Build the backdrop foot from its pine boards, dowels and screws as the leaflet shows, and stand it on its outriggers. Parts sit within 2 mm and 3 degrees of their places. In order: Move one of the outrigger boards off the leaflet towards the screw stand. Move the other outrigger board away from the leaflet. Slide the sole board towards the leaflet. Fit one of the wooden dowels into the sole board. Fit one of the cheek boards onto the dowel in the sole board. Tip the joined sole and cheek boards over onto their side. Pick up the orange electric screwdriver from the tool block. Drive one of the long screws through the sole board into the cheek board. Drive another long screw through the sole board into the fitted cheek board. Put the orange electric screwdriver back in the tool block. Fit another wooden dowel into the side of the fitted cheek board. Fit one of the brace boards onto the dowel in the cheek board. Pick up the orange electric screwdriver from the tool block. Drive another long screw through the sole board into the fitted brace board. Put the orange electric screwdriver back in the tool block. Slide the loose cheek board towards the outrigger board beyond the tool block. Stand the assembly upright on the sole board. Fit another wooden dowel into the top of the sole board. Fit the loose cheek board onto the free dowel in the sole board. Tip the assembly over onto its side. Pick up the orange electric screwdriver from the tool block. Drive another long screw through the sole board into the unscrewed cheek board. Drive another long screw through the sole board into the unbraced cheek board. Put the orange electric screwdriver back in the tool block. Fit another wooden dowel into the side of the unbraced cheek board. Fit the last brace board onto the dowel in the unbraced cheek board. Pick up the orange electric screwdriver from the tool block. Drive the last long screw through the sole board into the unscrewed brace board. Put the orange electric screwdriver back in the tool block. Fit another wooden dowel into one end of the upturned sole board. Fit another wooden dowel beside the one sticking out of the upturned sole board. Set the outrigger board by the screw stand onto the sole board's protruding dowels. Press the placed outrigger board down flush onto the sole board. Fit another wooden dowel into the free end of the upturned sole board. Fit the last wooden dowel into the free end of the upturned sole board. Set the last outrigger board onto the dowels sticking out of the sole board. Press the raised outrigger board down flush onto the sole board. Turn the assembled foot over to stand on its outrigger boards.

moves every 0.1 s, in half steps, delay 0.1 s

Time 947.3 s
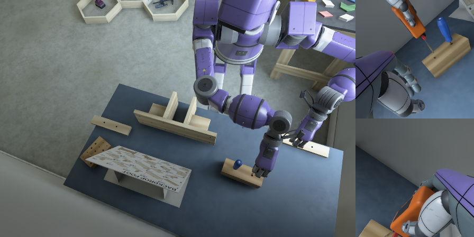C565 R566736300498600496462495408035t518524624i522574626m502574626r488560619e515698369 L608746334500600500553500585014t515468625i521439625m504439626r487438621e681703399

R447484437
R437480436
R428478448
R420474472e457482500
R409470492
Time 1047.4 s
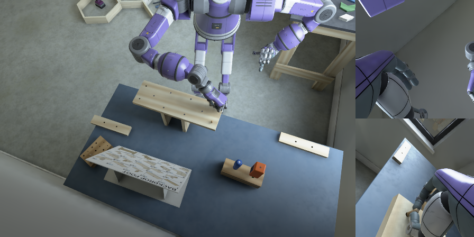C565 R530754376497598480589494455000t518536606i519554608m507545562r490543556e445707432 L587743428463502407515599496045t515483624i521424625m504423625r487424622e661714484

R500508500
R500506500501500501500
R500506500
R500506500
hold
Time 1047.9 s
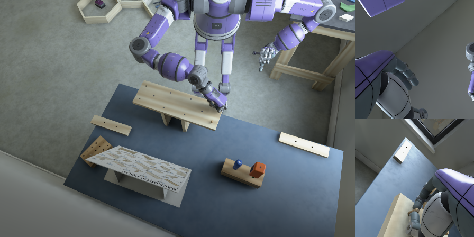C565 R530755376496598480589494454000t518536606i519554607m507545562r490543556e445707432 L587743429463502407515599496045t515483624i521424625m504423625r487424622e661714484

hold
R500504500t500502499i500497498
Rt500501500i500499500
R500502500t500499500i500501500
R500500500t500498500i500502500
R500498500t500498500i500502500
R500494500t500497500i500503500
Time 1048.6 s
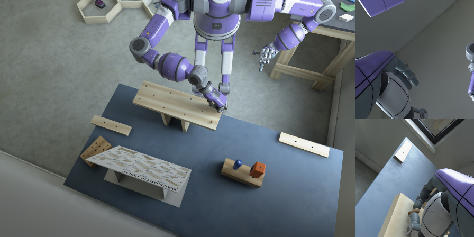C565 R530755376496598481589495454002t518533606i519556607m507545562r490543556e445707432 L587743428463502407515599496045t515483624i521424625m504423625r487424622e661714484

R500484500t500493501i499509500m500499504r500498504e499484499
R500472500t500495501i499509500m500498507r500499505
R500460500t500498500m500498507r500499505
R500458500m500500506r500499505
R500464500m500501505r500499505
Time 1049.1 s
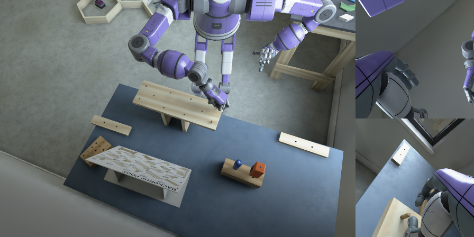C565 R530748376496598481589494455011t518528607i518565607m507542569r490542561e445704431 L587743428463502407515599496045t515483624i521424625m504423625r487424622e661714484

R500478500t499500500r500499504
R500488500
Rm500500501
hold
hold
R500488500
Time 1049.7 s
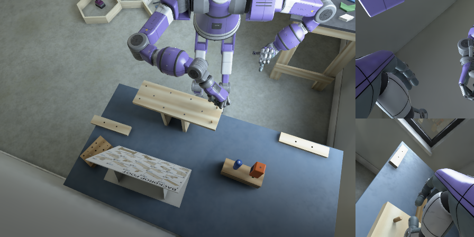C565 R530744376496598481589495454011t517528606i518566607m507543574r490540566e445701431 L587743428463502407515599496045t515483624i521424625m504423625r487424622e661714484

R500472500
R500450500
R500438500
R500444500e501466499
R500462500
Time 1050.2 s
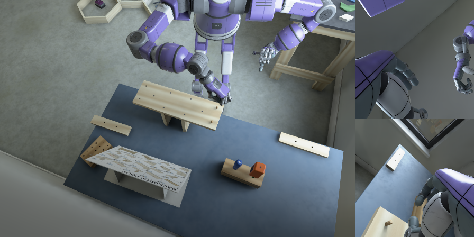C565 R530733377496598481589494454011t517528606i518566607m507543574r490540566e445694431 L587743428463502407515599496045t515483624i521424625m504423625r487424622e661714484

R500482500
hold
hold
B501500500
B510502500
B524506501
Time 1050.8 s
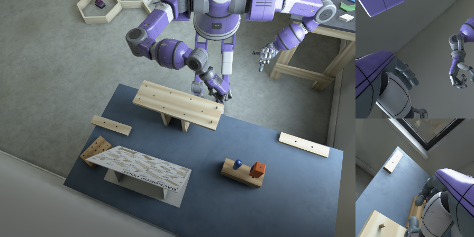C565 R530729376496598480589494454011t517528606i518566607m507543574r490540566e445693429 L587743428463502407515599496045t515483624i521424625m504423625r487424622e661714482

B537510501
B541511501
B535509501
B520505501
hold
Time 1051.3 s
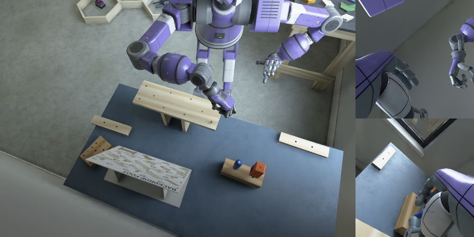C565 R533730357496598481589495455011t517528606i518566607m507543574r490540566e448693412 L590743409463502407515599497045t515483624i521424625m504423625r487424622e663714466

hold
hold
hold
hold
hold
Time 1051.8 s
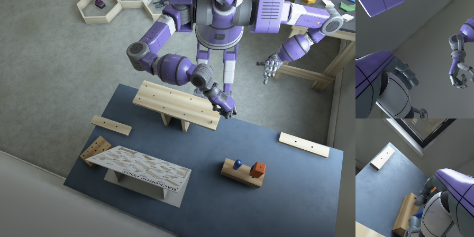C565 R533729357496598481589495455011t517528606i518566607m507543574r490540566e448693411 L590743409463502407515599496045t515483624i521424625m504423625r487424622e663714465

hold
hold
hold
Rt500499501i499501502m500500501
Rt501493509i499509511m499501512r500499505
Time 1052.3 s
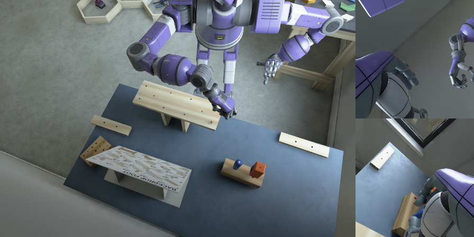C565 R533729357496598481589495455011t517528607i518566608m507543574r490540566e448693411 L590743409463502407515599496045t515483624i521424625m504423625r487424622e663714465

Rt501479517i500524518m498510532r499501525
Rt500469516i502532514m498538546r498527550
Rt498468507i504526505m498559537r497555549
Rt498481500m500545517r498563527
Rt498490498i502507498m500526502r500537506
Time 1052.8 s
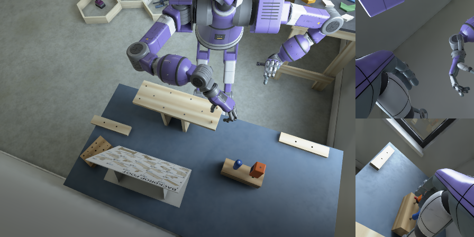C565 R533729357496598481589495455092t516491624i520602625m504595626r487588623e448693411 L590743409463502407515599496045t515483624i521424625m504423625r487424622e663714465

Rm500511499r500517498
Rm500507500r500507499
hold
Rt500502500i500495501m500497500r500499500
R489504498500504500500t500507501i500490501m500491500r500491500
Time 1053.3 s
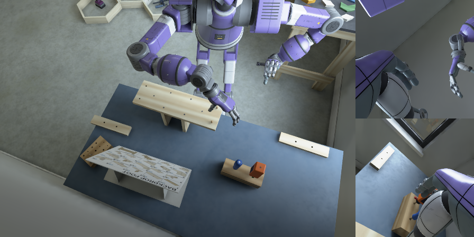C565 R533729357496598481589495455096t515488623i521606624m504606625r487606622e448693411 L590743409463502407515599496045t515483624i521424625m504423625r487424622e663714465

R473508491501508499500t500509501m500488500r500488500
R447516483501514499500t500509501i500494500m500495500r500490500
R426522477501520499500t500507500i500495500m500495500r500495500
R413524473503526497500t500507501i500495501m500498500
R410526473503526497500t500502500i500498500m500499500
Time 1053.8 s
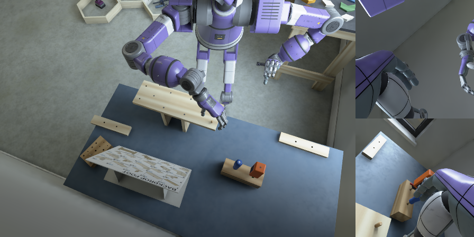C565 R517734352495598483581494441077t515501624i521592625m504594625r488593622e440696417 L590743409463502407515599496045t515483624i521424625m504423625r487424622e663714465

R406528472503526497500m500499500e458508540
R408526472501526496500
R407526476503528497500
R406528481503526497500m500499500
R405528491501524499500
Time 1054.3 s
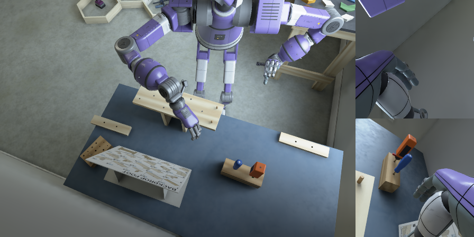C565 R491741346495599487563493423076t515501624i521592625m504593625r488593622e430700427 L590743409463502407515599496045t515483624i521424625m504423625r487424622e663714464

R407528503501524499500
R403530511501524499500e468500549
R406530513503522497500
R404528515503522497500
R403530516501522499500
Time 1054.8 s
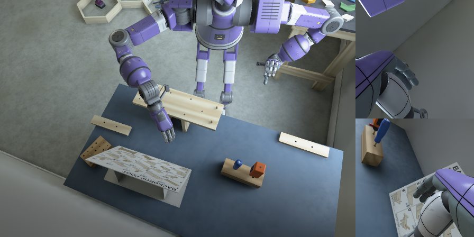C565 R465749349495599490545493411076t515501624i521592625m504592625r488593622e422701441 L590743409463502407515599496045t515483624i521424625m504423625r487424622e663714465

R403530516501522499500
R406530516503520497500
R407528515501520499500
R403530516501522499500
R403530516503522497500
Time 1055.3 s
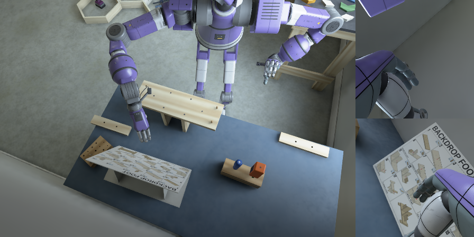C565 R441757353495600492528494404076t515501624i521592625m504592625r488593622e418703450 L590743409463502407515599496045t515483624i521424625m504423625r487424622e663714465

R404530515503522497500e494498521
R404530515501522499500e495498517
R403528516501522499500e496500516
R405532523503522497500
R408530529501522499500
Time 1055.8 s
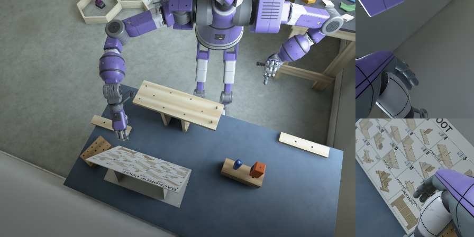C565 R412766358497600496505496400076t515501624i521592625m504592625r488593622e416703457 L590743409463502407515599496045t515483624i521424625m504423625r487424622e663714465

R412528536501522499500
R417526545501522499500
R417526554501524499500
R418526555501522499500
R417528557503522497500
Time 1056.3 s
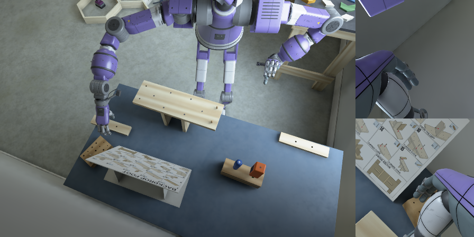C565 R391773370498600497485497401076t515501624i521592625m504592625r488593622e415704462 L590743409463502407515599496045t515483624i521424625m504423625r487424622e663714465

R421526552503522497500
R424528552503520500500
R430532549501518499500
R447538536501514499500
R467546521501508499500
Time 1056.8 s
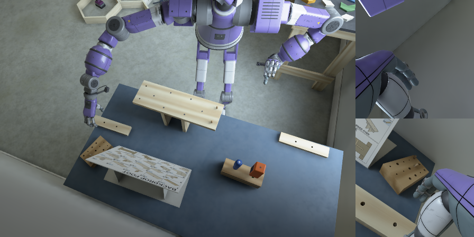C565 R369782385500600500466500406076t515501624i521592625m504592625r488593622e415707465 L590743409463502407515599496045t515483624i521424625m504423625r487424622e663714465

R486542509501504501500
R496530502
R500516500e501502490
R500508500500500500500
R500500500
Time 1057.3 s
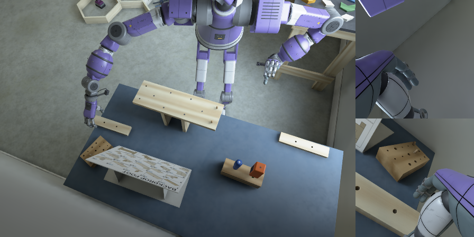C565 R367789386500600500464500407076t515501624i521592625m504592625r488593622e416710462 L590743409463502407515599496045t515483624i521424625m504423625r487424622e663714465

hold
hold
R500504497
R500510497
R500518497
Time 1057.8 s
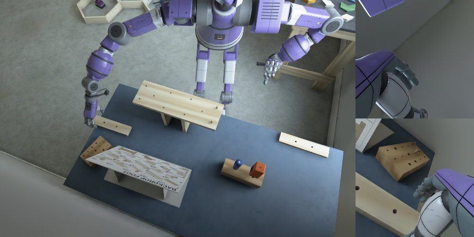C565 R368790386500600500465500407076t515501624i521592625m504592625r488593622e416710461 L590743409463502407515599496045t515483624i521424625m504423625r487424622e663714465

R500526497
R501530499
R499528499
R500524500
R500514500
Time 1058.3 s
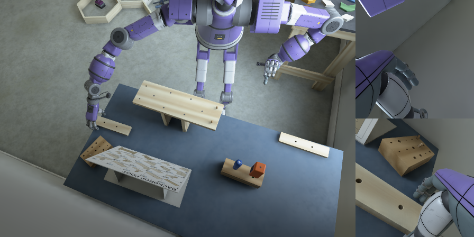C565 R368797385500600500465500406076t515501624i521592625m504592625r488593622e418716457 L590743409463502407515599496045t515483624i521424625m504423625r487424622e663714465

R500508500
R500502500
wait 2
Rt500502500i500497500m500498500r500499500
Rt500508500i500491500m500493500r500493500
Rt500513500i500487500m500488500r500488500
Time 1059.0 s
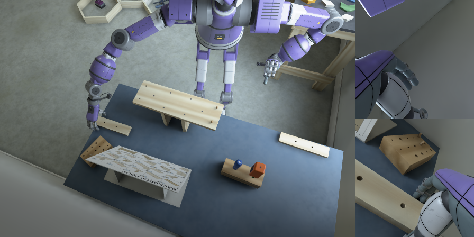C565 R368798385500600500464500407074t515502624i521590625m504592625r488592622e419717457 L590743409463502407515599496045t515483624i521424625m504423625r487424622e663714465

Rt500512500i500487500m500488500r500488500
Rt500511500i500493500m500488500r500488500
Rt500509500i501500500m500495500r500495500
Rt499499500i501500500m500501500r500495500
Rt500508499i500495500m500499500r500499500
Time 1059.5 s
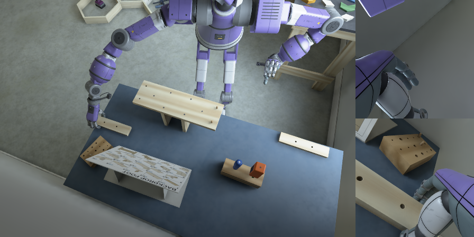C565 R368798385500600500465500407051t516512625i521579625m504578625r487578622e419716457 L590743409463502407515599496045t515483624i521424625m504423625r487424622e663714465

Rt501519497i499488499m500495499r500497499
Rt502529494i499484497m500492498r500495499
hold
Rt501529494i500482497m500490498
hold
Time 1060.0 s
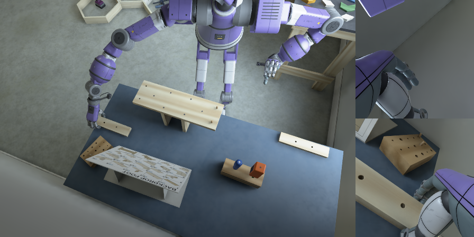C565 R368798385500600500465500406048t516514624i521578625m504578625r487577622e419717457 L590743409463502407515599496045t515483624i521424625m504423625r487424622e663714465

Ri500482497r501495499
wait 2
R500498500
R500492500
R500478500
R499464501
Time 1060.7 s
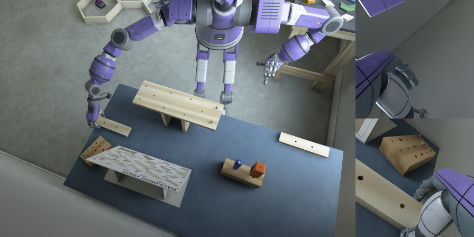C565 R368797385500600500465500406048t516514624i521577625m504577625r488576621e418716458 L590743409463502407515599496045t515483624i521424625m504423625r487424622e663714465

R500452500
R500444500t500530493
R500450500
R500466500
R501484499
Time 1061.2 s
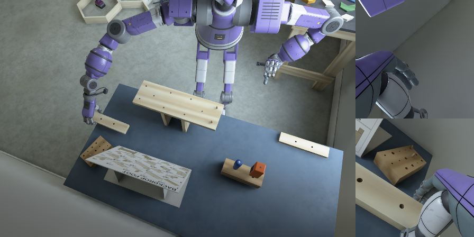C565 R368784386500600500464500407048t516514624i521577625m504577625r488576621e415708463 L590743409463502407515599496045t515483624i521424625m504423625r487424622e663714465

hold
hold
hold
B496501492
B488503477
B479505459
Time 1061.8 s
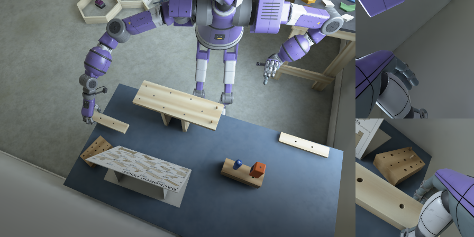C565 R367784387500600500464500407048t516514624i521577625m504577625r488576621e415707465 L589743409462502407515599496045t515483624i521424625m504423625r487424622e663714465

R502494507498500499500 B473507447
B470508440
B472508444
B476507453
R499500497 B484505467
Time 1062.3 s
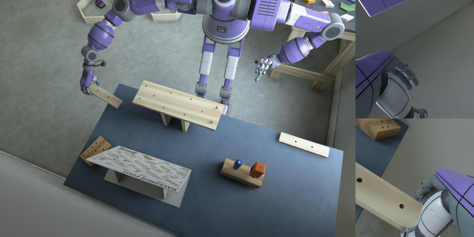C565 R357783436500600500446500416048t516514624i521577625m504577625r488576621e420707503 L580743415445502416514599493045t515483624i521424625m504423625r487424622e663715455

B493502485
Rt499530493r500496500
hold
hold
hold
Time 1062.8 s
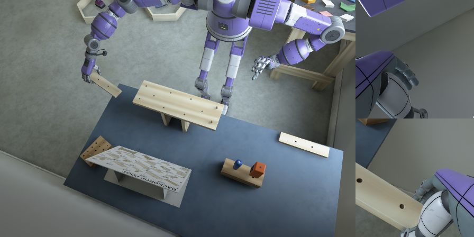C565 R356783451500600500442500419048t515514624i521577625m504577625r487577622e422708514 L577743416440502420514599492045t515483624i521424625m504423625r487424622e662714452

hold
hold
hold
R506490501502504492500
R512478502502508483500
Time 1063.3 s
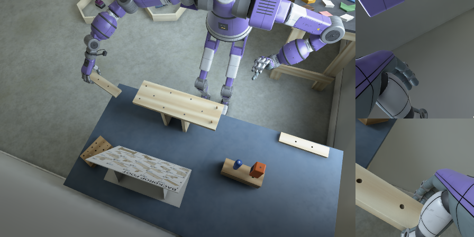C565 R356783451500600500442500419048t515514624i521577625m504577625r487577622e422708514 L577743417440502420513599492045t515483624i521424625m504423625r487424622e662714452

R520464504503512470500
R529454504505516460500
R540450501506516458500
R552452496505516460500
R568456491505514464500
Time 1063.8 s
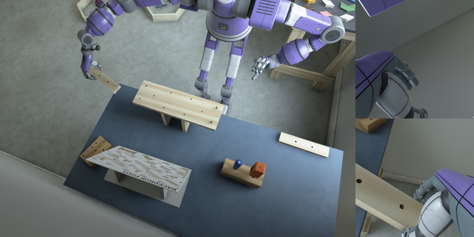C565 R364773452529596502435521427048t515514624i521577625m504577625r487577622e422704513 L577743417440502420513599492045t515483624i521424625m504423625r487424622e662714452

R581460484504512471500
R585464480504510475500
R589464477504510475500
R589466477502510474500
R592464476502510474500
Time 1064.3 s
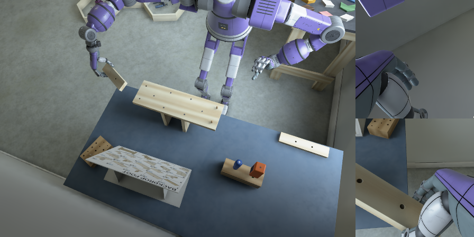C565 R389761447556583501436544437048t515514624i521577625m504577625r487577622e423699521 L577743417440502420513599492045t515483624i521424625m504423625r487424622e662714452

R590466480503508477500
R589466477501508476500
R591466478502510474500
R591466478504510475500
R588468479503508477500
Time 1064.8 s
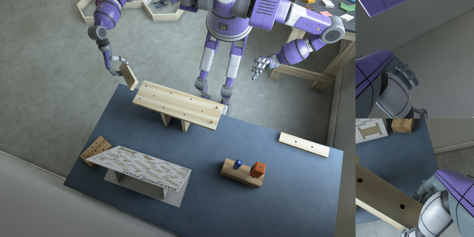C565 R415751441573568497442559444048t515514624i521577625m504577625r487577622e423697525 L577743417440502420513599492045t515483624i521424625m504423625r487424622e662714452

R589470477501508476500
R590472475502508479500
R591476474503508481500
R592480472502506483500
R595480471500506482500
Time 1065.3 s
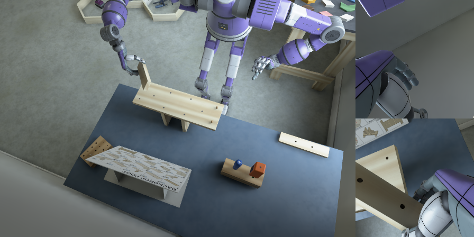C565 R438744434583555494450571450048t515514624i521577625m504577625r487577622e423697525 L577743417440502420513599492045t515483624i521424625m504423625r487424622e662714452

R595480471500506482500t501530493m501491498e494498481
R596478472502506483500
R596478469501506485500
R595482471501508485500
R589480473501508485500
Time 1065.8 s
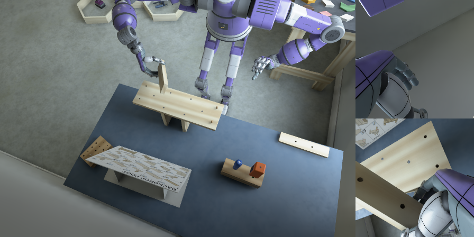C565 R465738426590541489459579454048t515514624i521577625m504577625r487577622e422698518 L577743417440502420513599492045t515483624i521424625m504423625r487424622e662715452

R587480474501506485500
R565486480502504488500
R542490489502502492500e498500478
R519496494e498496492
R505498498498500499500
